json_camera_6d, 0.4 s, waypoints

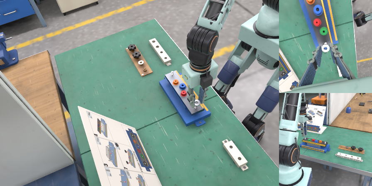R 210 25 870, 13 61 78, 92 -38 14, 27. Camera 841, -13 -61 -78
{"arm": {"position": [0.210, 0.025, 0.870], "rotation": [-0.380, -0.697, 0.608, 0.915, -0.378, 0.139], "gripper": 0.027}}

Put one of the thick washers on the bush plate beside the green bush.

{"arm": {"position": [0.213, 0.036, 0.890], "rotation": [-0.380, -0.696, 0.609, 0.915, -0.378, 0.139], "gripper": 0.000}}
